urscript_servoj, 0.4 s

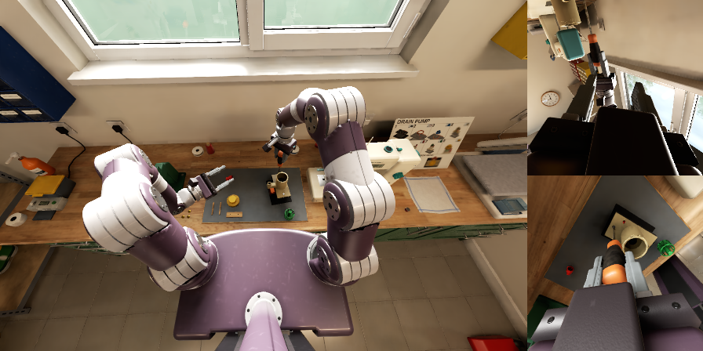R joints -13 28 23 86 0 41 54, 484 -87 261, 2 1 -100, -65 -76 -2, 30. L joints 34 23 72 88 -87 -86 157, 394 145 263, 60 -80 -7, 76 54 35, 54. Torso joints 888. Base. Camera 11 0 889, 52 -1 -86, -2 -100 0
servoj([-0.2328, 0.4949, 0.4075, 1.5023, 0.0043, 0.7168, 0.9400]) # right
rq_move(173) # right
servoj([0.5928, 0.3959, 1.2488, 1.5422, -1.5163, -1.5039, 2.7368]) # left
rq_move(108) # left
set_torso([0.888])
set_base([0.000, 0.000, 0.0000])

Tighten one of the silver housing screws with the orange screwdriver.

servoj([-0.2216, 0.4957, 0.4108, 1.4988, 0.0058, 0.7206, -0.0504]) # right
rq_move(254) # right
set_base([0.000, 0.000, 0.0002])
